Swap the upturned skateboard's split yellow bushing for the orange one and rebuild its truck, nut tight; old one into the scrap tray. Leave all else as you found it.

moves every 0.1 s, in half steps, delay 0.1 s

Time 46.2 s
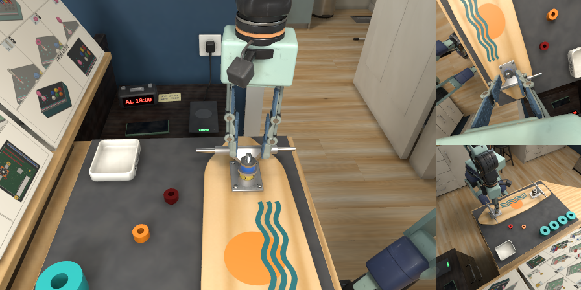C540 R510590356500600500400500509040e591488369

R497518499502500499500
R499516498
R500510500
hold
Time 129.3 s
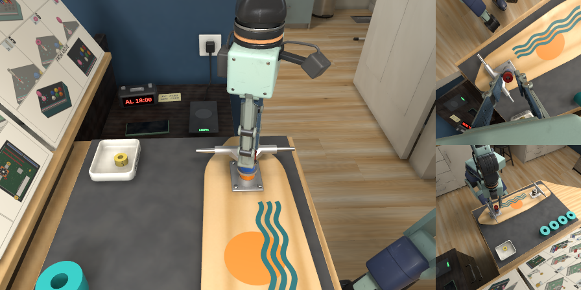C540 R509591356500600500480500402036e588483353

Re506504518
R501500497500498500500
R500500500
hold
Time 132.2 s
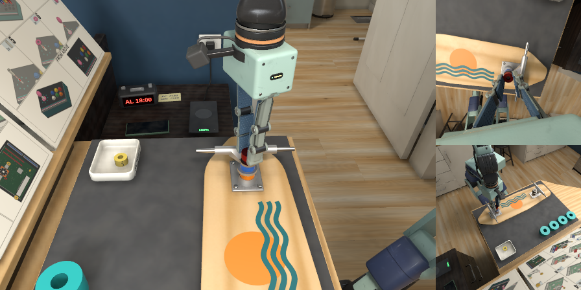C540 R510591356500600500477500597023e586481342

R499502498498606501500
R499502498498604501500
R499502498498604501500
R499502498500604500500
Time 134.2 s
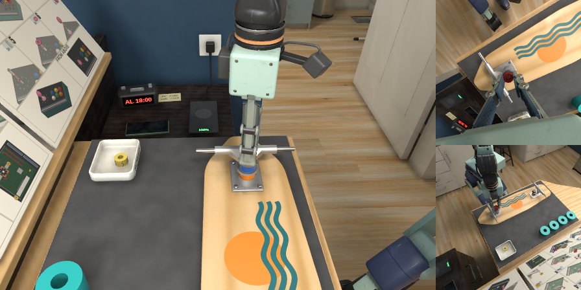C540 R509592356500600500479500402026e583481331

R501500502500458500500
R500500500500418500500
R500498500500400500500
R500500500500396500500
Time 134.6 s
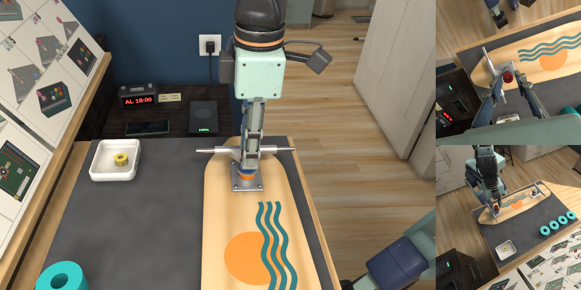C540 R509592356500600500509500400036e583482331

R500500500500394500500
R500500500500396500500
R500498500500398500500
R500500500500396500500
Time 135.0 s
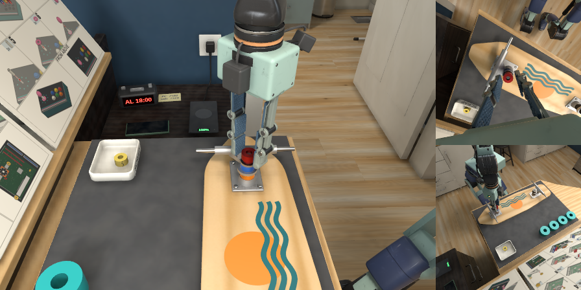C540 R509592356500600500583500444036e584481334

R500500500500394500500
R500500500500396500500
R500500500500398500500
R498500501500396500500
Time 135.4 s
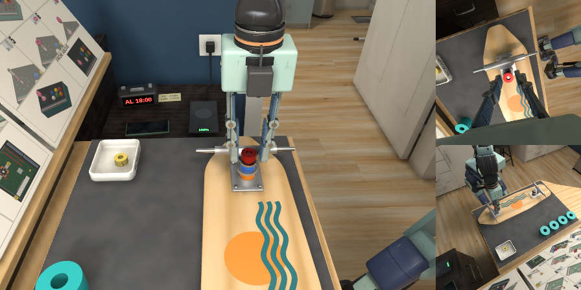C540 R509592356500600500598500520036e585481336

R501500502500396500500
R501500502500398500500
R500500500500396500500
R499500498500398500500e504500519
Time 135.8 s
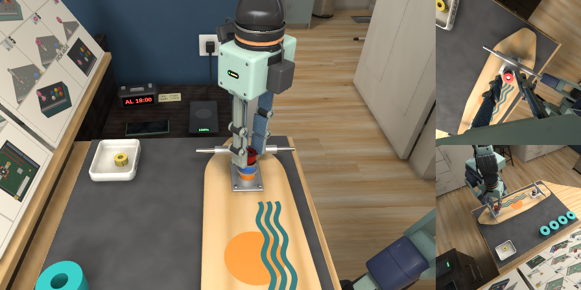C540 R509592356500600500563500578036e585481338

R500500500500396500500
R501500502500396500500
R500502500500396500500
R499500498500396500500
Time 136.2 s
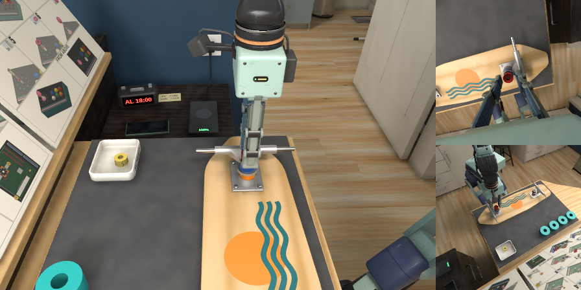C540 R509592356500600500480500598036e586481342

R500500500500394500500
R500500500500396500500
R500500500500398500500
R500500500500396500500
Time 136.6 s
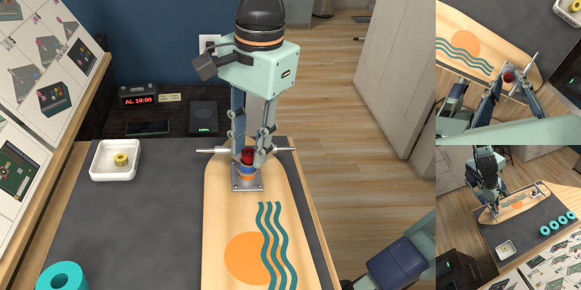C540 R509592356500600500416500555036e587481345

R500500500500396500500
R500500500500396500500
R500500500501398502500
R500500500501398502500
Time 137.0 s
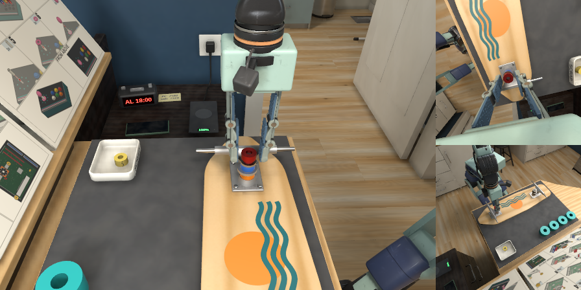C540 R509592356500600500402500479036e587482347

R500500500500396500500e504504523
R500500500500396500500
R501500502500398500500
R502500499500404500464
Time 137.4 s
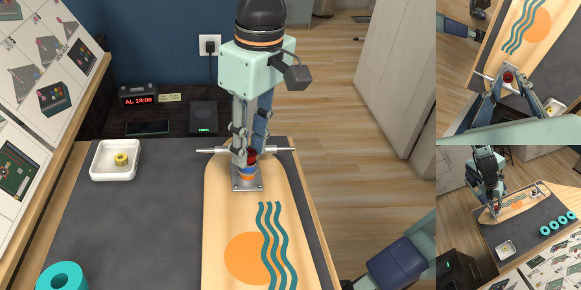C540 R509592356500600500446500416036e588483352

R498500501500440500500
R500500500500476500500
hold
hold
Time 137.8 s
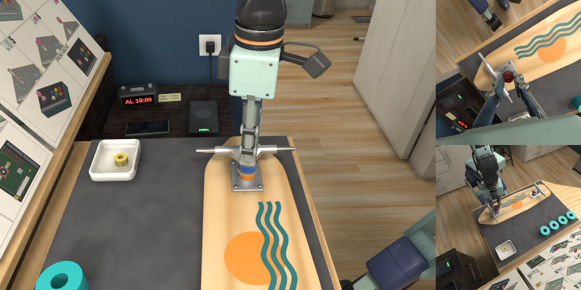C540 R509592356500600500481500402024e588483353

hold
hold
R500500500500544500500
R500500500500588500500
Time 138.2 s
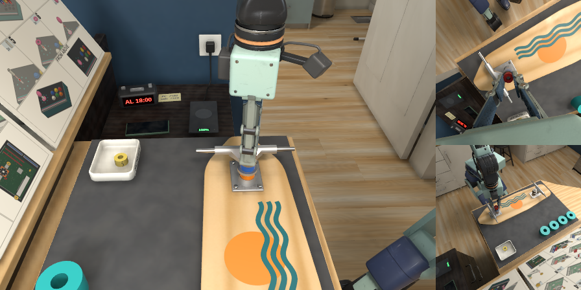C540 R509592356500600500476500403023e588483352

R500500500500602500500
R499500498500606500500
R499500498500604500500
R499500498500602500500
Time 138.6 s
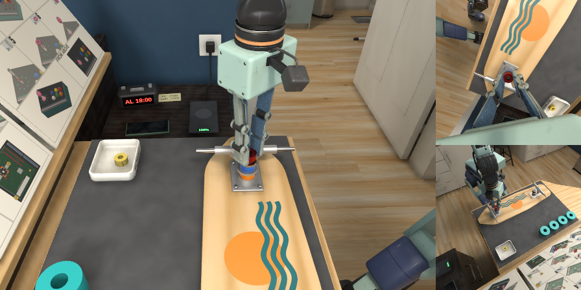C540 R509592356500600500415500447023e587482348

R500500500500604500500
R499500498500604500500
R499500498498604501500
R499500498498606501500
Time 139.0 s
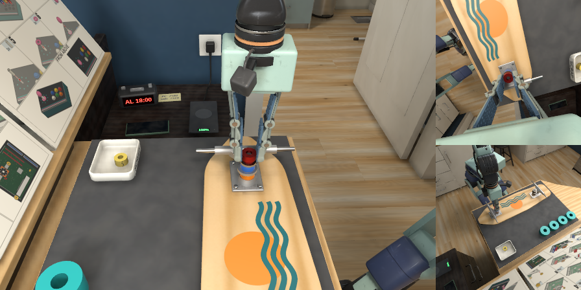C540 R509592356500600500401500514023e587482345

R499500498500602500500
R499500498500604500500
R499500498498606501500
R499500498498604501500
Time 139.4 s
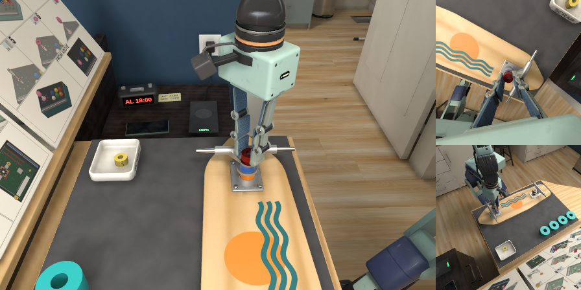C540 R509592356500600501440499580023e586481342

R499500498497602499500
R499500498497606499500e498500497
R499500498498604501500
R499500498498604501500
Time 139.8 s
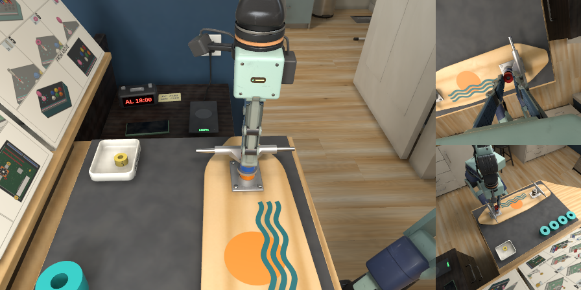C540 R509592356500600500516500599023e586481340

R499500498498604501500
R499500498498606501500
R499500498498606501500
R500500500498606501500
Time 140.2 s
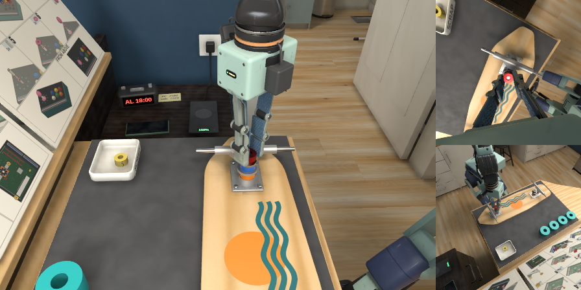C540 R509592356500600500581500559023e585481337

R500500500498602501500
R500500500500604500500
R499502498500606500500
R499502498500604500500
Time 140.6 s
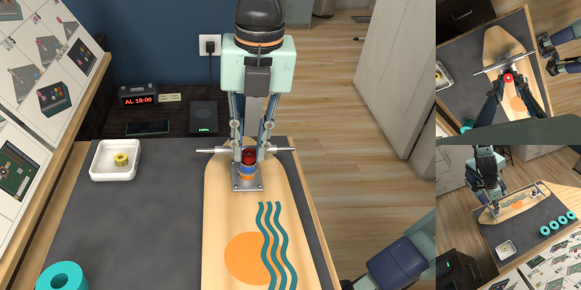C540 R509592356500600500596500473023e584481334

R500502500500604500500
R500502500500600500500
R500502500500580500500
R499502498500558500500
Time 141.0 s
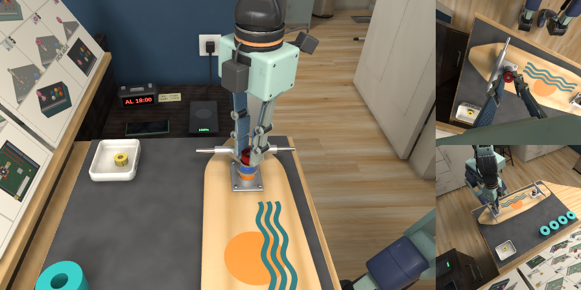C540 R509592356500600500552500415023e583481331

R499502498500546500500
R500502500498544501500e501500502
R500502500498544501500
R499502498500542500500
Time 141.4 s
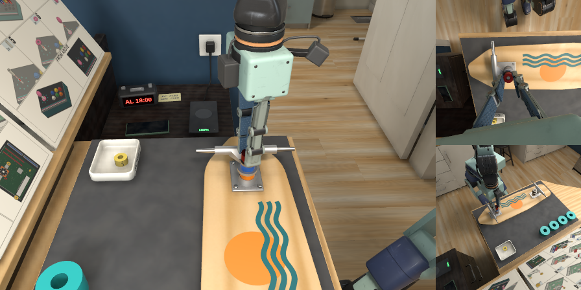C540 R509592356500600500520500402023e584481331

R499502498499528498500
hold
hold
R500500500500504500522
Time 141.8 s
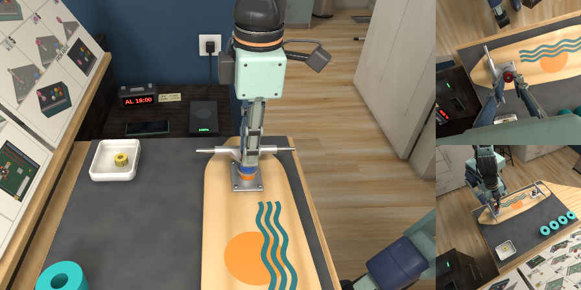C540 R509592356500600500504500400023e583482330

hold
hold
R500500500
hold
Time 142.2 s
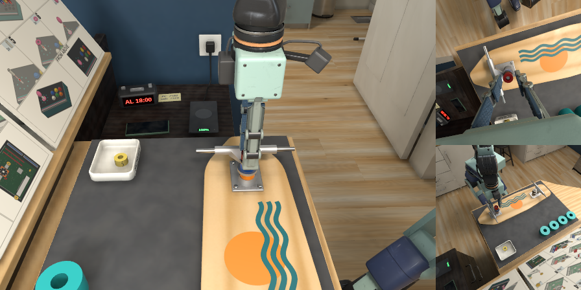C540 R509592356500600500503500400045e583482330

hold
R500496500
R500476500
R502452499500498500540
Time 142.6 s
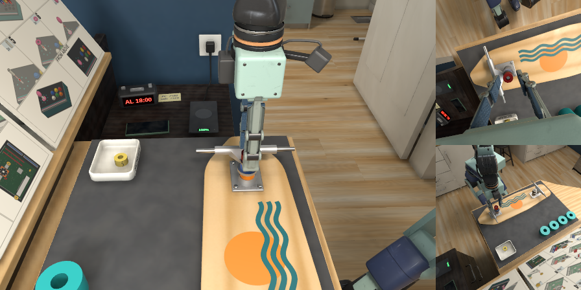C540 R509590356500600500503500400045e584481330

R504426500498498501540
R513412502500500500540
R537414504500500500532
R557428501
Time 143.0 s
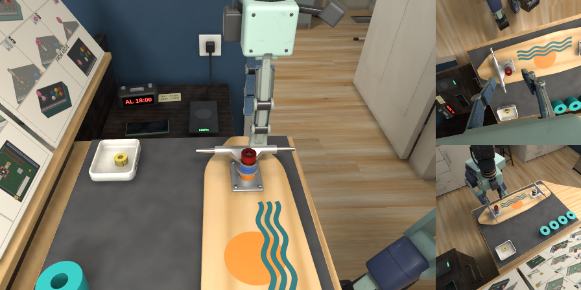C540 R513573356499600500504500400085e594478330

R555448502
R536470502
R519488500
hold
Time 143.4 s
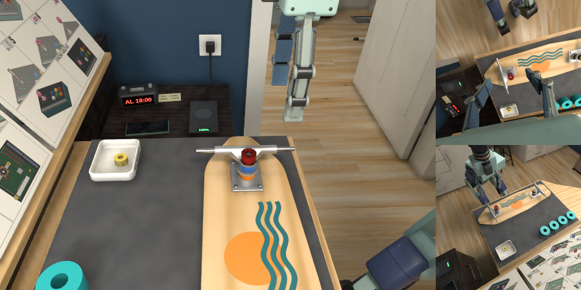C540 R522565356499600500503500400090e604475331

hold
hold
hold
hold
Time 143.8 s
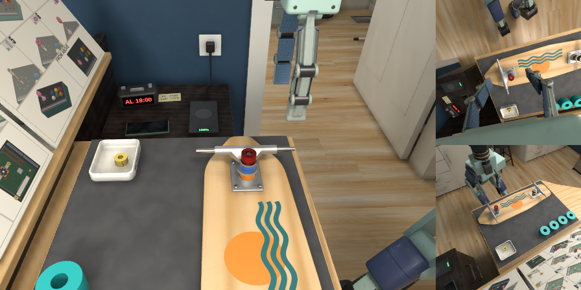C540 R522565356500600500503500400090e604475331

hold
hold
hold
hold
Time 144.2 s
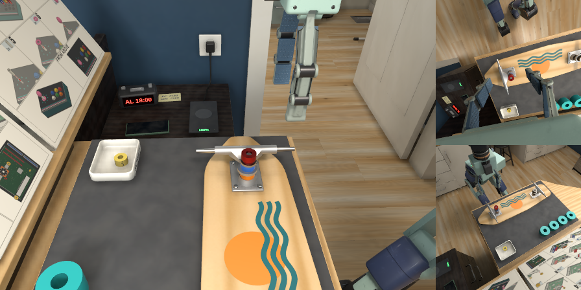C540 R522565356500600500503500400090e604475331

hold
hold
hold
hold
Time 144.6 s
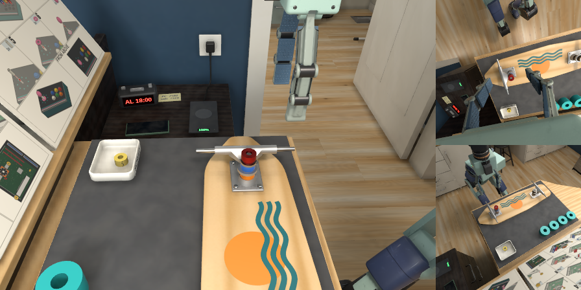C540 R522565356500600500504500400090e604475331

done
